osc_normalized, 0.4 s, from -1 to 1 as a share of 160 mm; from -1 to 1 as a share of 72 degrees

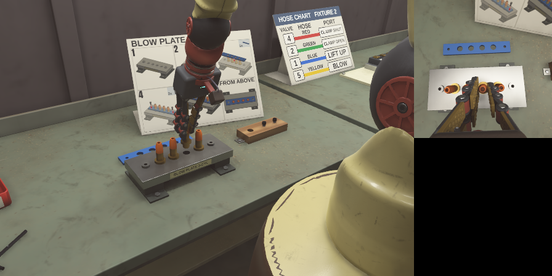R 532 -219 987, 33 -12 -94, -34 -94 0, 16. Base. Camera 34 384 1392, 51 -71 -49, -81 -58 0

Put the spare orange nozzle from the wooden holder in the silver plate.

[-0.002, 0.005, -0.101, 0.000, 0.000, 0.000, 0.87, 0.000, 0.000, 0.000]
